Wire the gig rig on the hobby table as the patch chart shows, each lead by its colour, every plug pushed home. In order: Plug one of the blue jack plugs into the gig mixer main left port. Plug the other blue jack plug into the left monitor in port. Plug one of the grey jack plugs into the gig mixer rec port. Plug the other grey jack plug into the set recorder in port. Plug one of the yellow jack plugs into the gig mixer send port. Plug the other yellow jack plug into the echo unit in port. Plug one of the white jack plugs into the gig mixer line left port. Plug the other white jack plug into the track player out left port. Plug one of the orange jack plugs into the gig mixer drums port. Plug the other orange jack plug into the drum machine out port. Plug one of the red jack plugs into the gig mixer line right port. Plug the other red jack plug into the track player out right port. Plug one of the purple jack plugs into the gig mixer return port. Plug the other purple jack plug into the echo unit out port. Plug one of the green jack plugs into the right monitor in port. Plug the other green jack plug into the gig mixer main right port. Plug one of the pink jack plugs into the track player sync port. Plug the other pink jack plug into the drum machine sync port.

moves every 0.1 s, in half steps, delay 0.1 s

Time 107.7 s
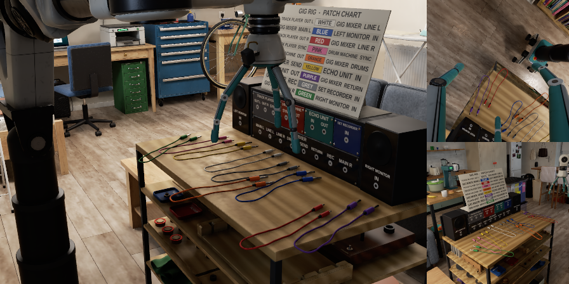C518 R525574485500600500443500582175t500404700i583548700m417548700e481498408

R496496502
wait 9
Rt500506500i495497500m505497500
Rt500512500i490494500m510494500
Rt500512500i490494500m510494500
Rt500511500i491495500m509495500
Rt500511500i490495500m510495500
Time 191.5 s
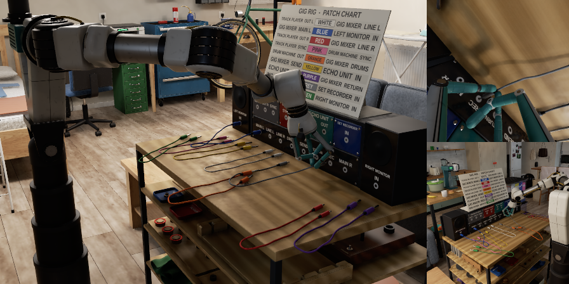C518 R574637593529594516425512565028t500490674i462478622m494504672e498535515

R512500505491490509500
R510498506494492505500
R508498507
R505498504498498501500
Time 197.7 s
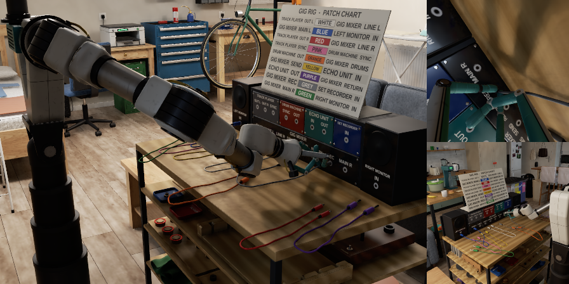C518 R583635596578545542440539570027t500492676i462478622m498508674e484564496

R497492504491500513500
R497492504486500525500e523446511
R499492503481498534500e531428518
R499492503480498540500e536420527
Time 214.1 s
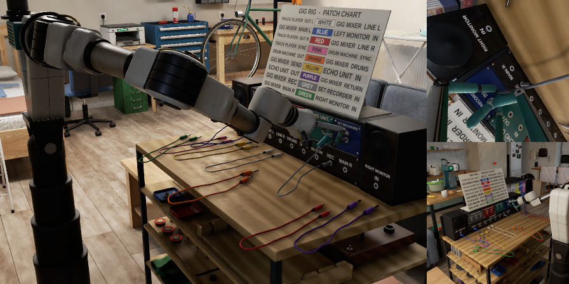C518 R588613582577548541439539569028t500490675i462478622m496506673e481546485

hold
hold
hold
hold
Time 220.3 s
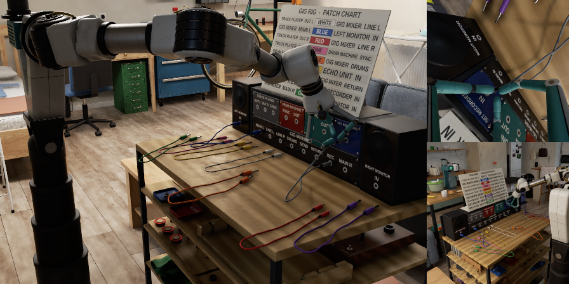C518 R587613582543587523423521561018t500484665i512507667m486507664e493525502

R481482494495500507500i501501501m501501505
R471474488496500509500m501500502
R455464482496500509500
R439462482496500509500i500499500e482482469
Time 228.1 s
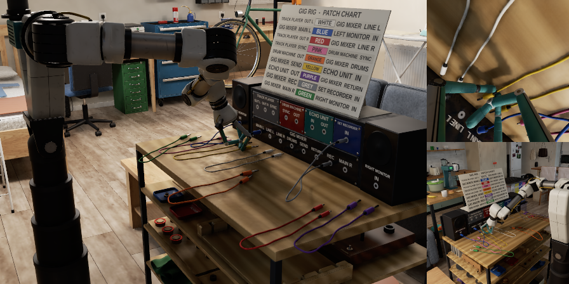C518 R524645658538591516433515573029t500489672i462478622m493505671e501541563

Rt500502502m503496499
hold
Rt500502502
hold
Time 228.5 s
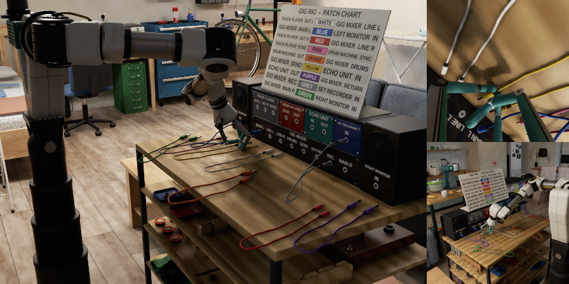C518 R524645658538591516433515573028t500490674i462478622m493504673e501540563

Rm503496498
hold
Rt500502500
R498504501
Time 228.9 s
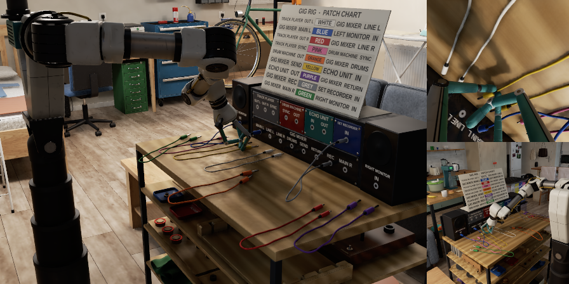C518 R524645658538591516433515573028t500490675i462478622m493504673e501540563

R498502501
R498498501
R498490501
R496476502
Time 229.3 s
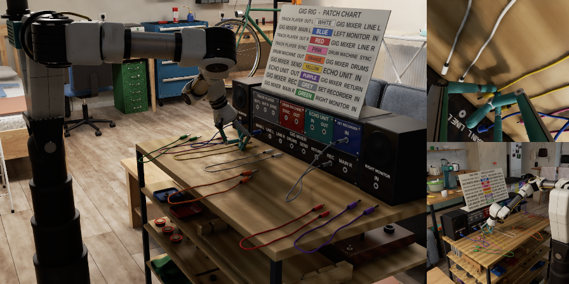C518 R524645658538591516433514573028t500490675i462478622m493504673e501540563

R496454500
R492430497
R483408493498498501500e505440479
R480392488498496501500e505432475
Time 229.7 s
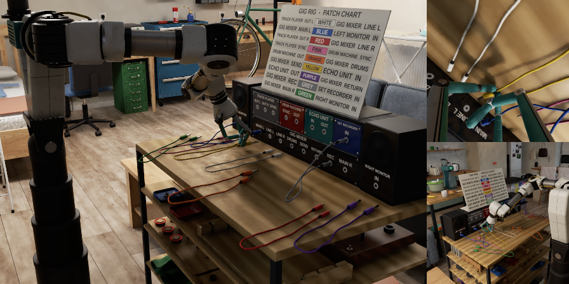C518 R523636658538591516433514573028t500490675i462478622m493504673e502535561

R479388477498496501500
R491396460498496501500
R510412436498496501500e502444425
R531430415498496501500e500452403
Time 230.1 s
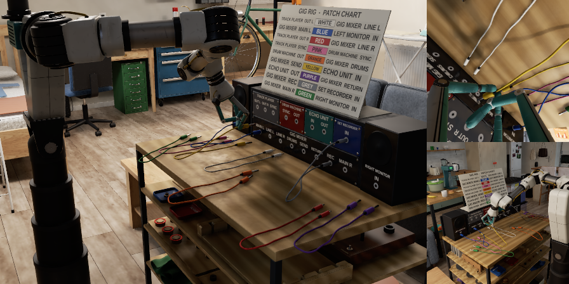C518 R521621653537591517432515571028t500490675i462478622m493504673e503524553

R545446399498494501500
R556462390
R564476389499494503500
R571494392
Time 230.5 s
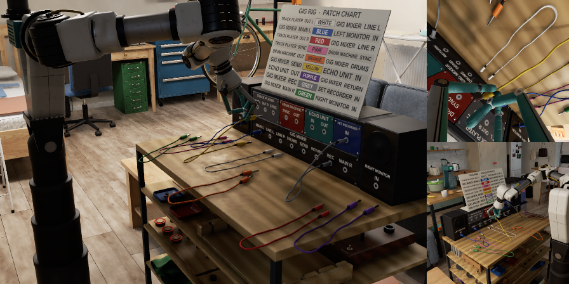C518 R530612635536592518429514569028t500490675i462478622m493504673e502520534

R574510395498496501500e483510405
R573528406498496501500e484516421
R569550424498496501500e489520447
R561570449498496501500
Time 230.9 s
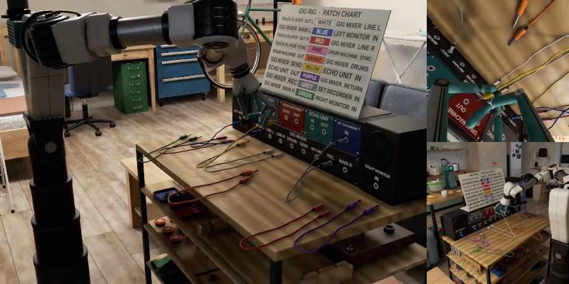C518 R541615621534592518427514567028t500490675i462478622m493504673e499522521

R553590475497496499500
R546596497497496499500
R539588510499496498500
R533570512
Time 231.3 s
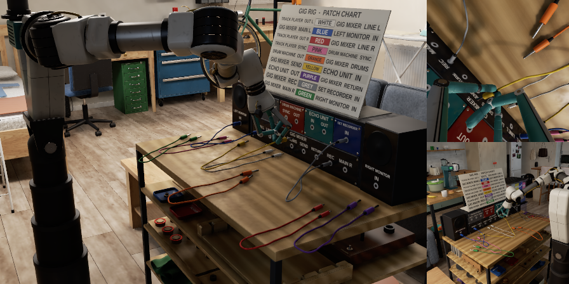C518 R551631617533593517426514565028t500490675i462478622m493504673e501529523

R524546512
R516526510
hold
hold
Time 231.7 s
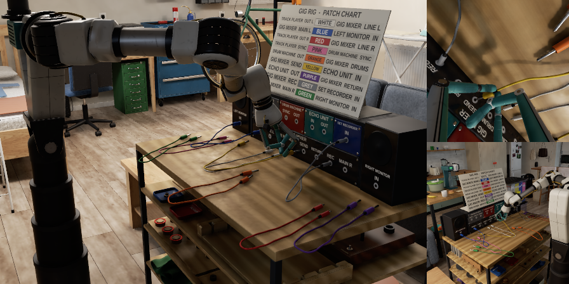C518 R555637618534592518425515565028t500490675i462478622m493504673e501532526

hold
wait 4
R501498502500498500500
R506498504498496501500
R510498506
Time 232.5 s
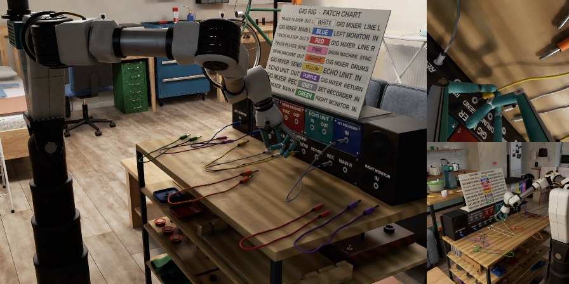C518 R555638619533592518425515564028t500490675i462478622m493504673e501533527

R511498508498496501500
R511498508
R510498506
R508496507
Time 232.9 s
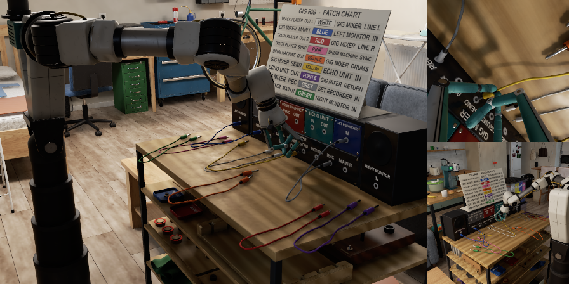C518 R557638619533593518424515563028t500490675i462478622m493504673e502532529

R508496507
R508496507
hold
hold
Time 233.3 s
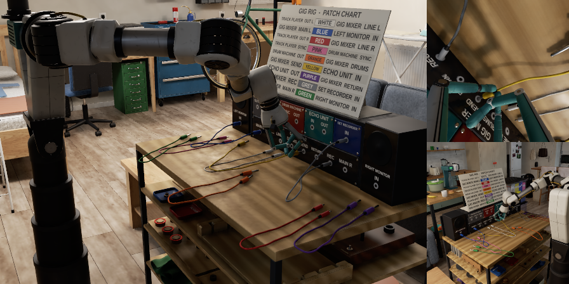C518 R559638620533593518424515563028t500490675i462478622m493504673e502533530

hold
hold
R502496504
R505498504
R508498507
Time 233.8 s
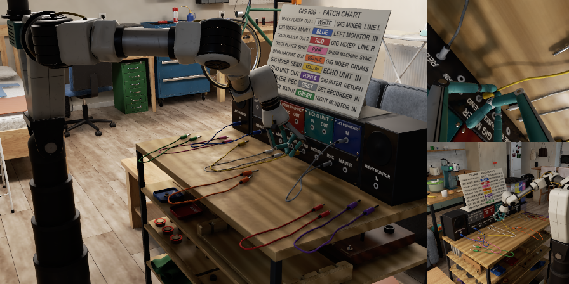C518 R560638621533593518424515563028t500490675i462478622m493504673e502533531

R511496508
R512496510
R514494511e503494519
R515496512e501496515
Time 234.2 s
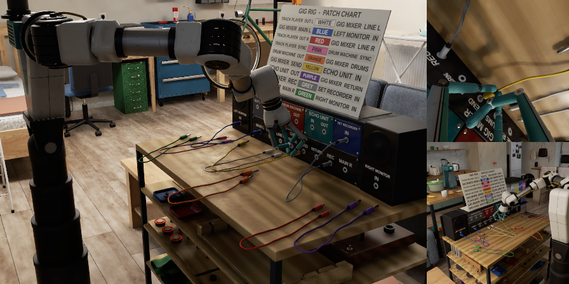C518 R562638622533593518424515563028t500491675i462478622m494505673e502533532

R514496511
R514494511t500501500
R517494511
R518494513t500500501
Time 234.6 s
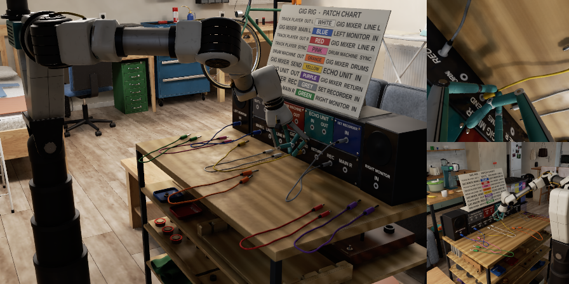C518 R563638622533593518424515563027t500492674i462478622m495506672e503533534

R519494515
R515496512
R512494510
hold
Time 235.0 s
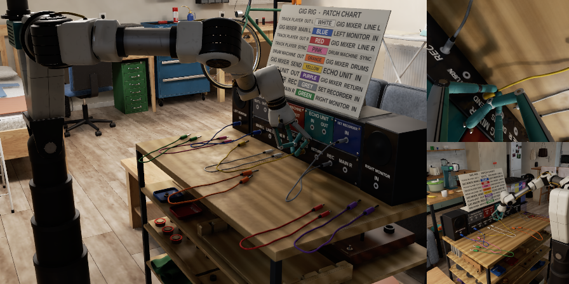C518 R565638623533593518424515563027t500491675i462478622m495506672e503533536

hold
R504496507
R500496504
R495496503
R491496500
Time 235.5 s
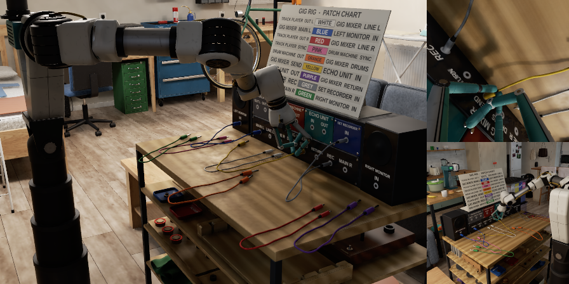C518 R565638623533593518424515563027t500491675i462478622m495505672e503533535

hold
hold
R496496500t500502499
hold
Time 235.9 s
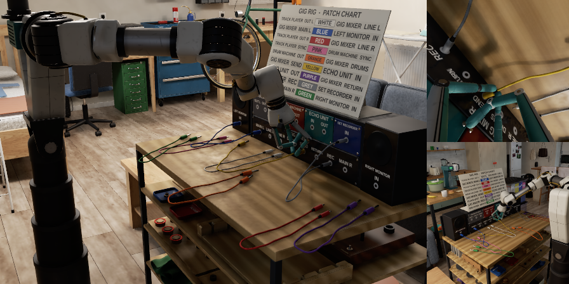C518 R564638623533593518424515563028t500490676i462478622m494504673e503533535

Rm503496497
hold
Rt500501500m502498499
R496496500t500500501m500500501
Rt500499500i501500501m499500500
R495496498t500498499i502501501m498501499
R493494499t500497499m498501499
R489490497t500497499i504503504m498501499
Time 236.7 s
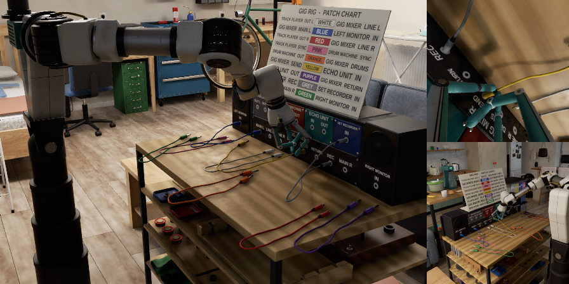C518 R564637623533593518424515563030t500487676i464479623m492505673e503533534

R483482493t500498496i518511524m496502497
R471472488t500496494i532519533m493503496
R458462483500498500500t500498494i536521532m496502496
R443450482t500500497i528516520
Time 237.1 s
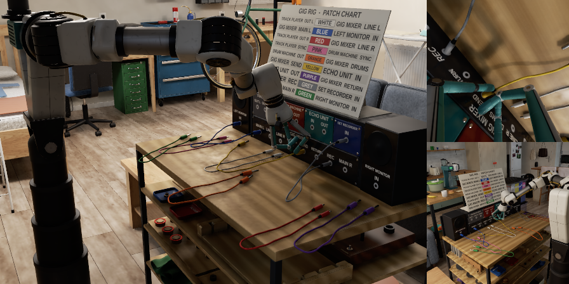C518 R560634621533593518424515563014t500483669i494496656m486508669e502531530

R428440487500494500500i517510511m501499499e492464453
R414432499500492500500t500502499i509505505
R403426512500488500500t500501499
R395422522500484500500i502501501
